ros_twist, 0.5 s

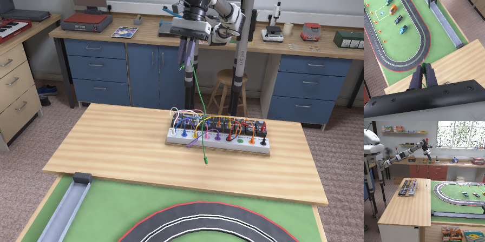R 951 -83 527, 47 -13 -87, -27 -96 0, 12. Base. Camera 1761 23 890, -80 -11 -58, -15 99 2

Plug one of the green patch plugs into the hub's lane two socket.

twist: {linear: {x: 0.000, y: 0.000, z: 0.000}, angular: {x: 0.00, y: 0.00, z: 0.00}}
gripper: {position: 0.000}
cmd_vel: {linear: {x: 0.000, y: 0.000}, angular: {z: 0.000}}
